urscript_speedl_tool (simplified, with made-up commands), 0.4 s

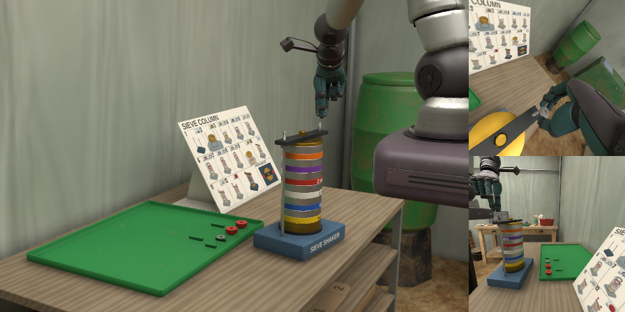R 221 218 1431, -1 100 1, 18 0 98, 17, tips 15 30 124, 24 61 125, 7 63 125, -10 42 58, -22 41 53. Base. Camera 551, 0 23 97, 100 0 0

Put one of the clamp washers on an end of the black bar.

speedl(in_tool([0.010, 0.002, 0.035, -0.01, -0.01, 0.00]), a=5)
rq_move(249)
set_thumb([0.000, 0.000, 0.000])
set_index([0.000, 0.000, 0.000])
set_middle([0.000, 0.000, 0.000])
set_ring([0.000, 0.000, 0.000])
set_little([0.000, 0.000, 0.000])
set_base([0.000, 0.000, 0.000])
